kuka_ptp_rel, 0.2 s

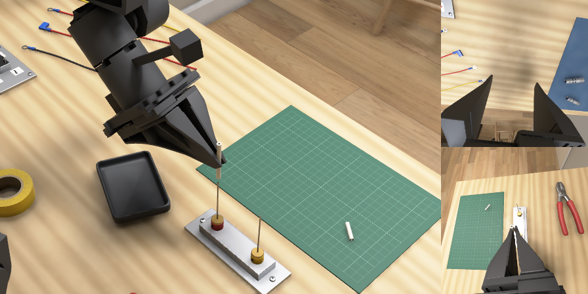R joints 24 6 116 69 134 -75, 344 -336 125, 16 -69 -71, -97 -23 0, 4. L joints 1 29 73 83 90 0, 397 294 106, -7 -1 -100, 1 100 -1, 75. Camera 2 -760 664, 46 55 -69, 78 -63 1

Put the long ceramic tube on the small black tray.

R: PTP_REL {A1 -1.05, A2 -0.72, A3 -3.01, A4 2.83, A5 -4.16, A6 -1.24}
R: GRIP(2.4)
